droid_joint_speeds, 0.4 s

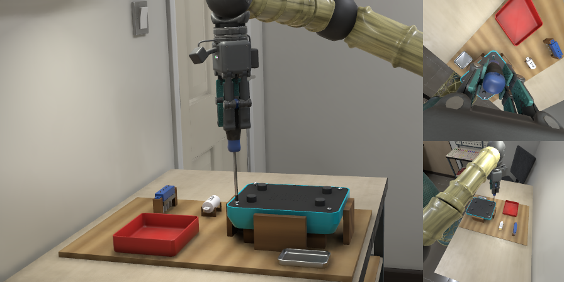R joints 114 18 89 92 -66 -95 -134, 686 101 1112, 0 0 -100, 48 -88 0, 31. Torso joints 527. Base. Camera 394 1362 1339, 25 -95 -20, -97 -25 -4

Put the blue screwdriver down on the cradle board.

[0.15, -0.01, -0.15, -0.02, 0.13, 0.10, 1.17, 1.00, -0.002, 0.000, 0.000, 0.000]
